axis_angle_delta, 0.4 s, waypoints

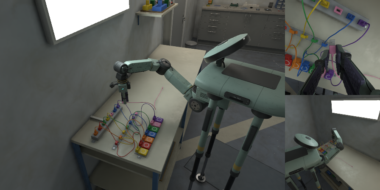R 612 338 1034, -4 -1 -100, 65 -76 -2, 15. Base. Camera -147 1064 1810, 52 -63 -57, -77 -64 -1

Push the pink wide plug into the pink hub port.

position: 1.4 5.5 -6.0; rotation: -0.20 0.37 -0.91 17.5; gripper: 1.3
base: 0.0 0.0 0.0
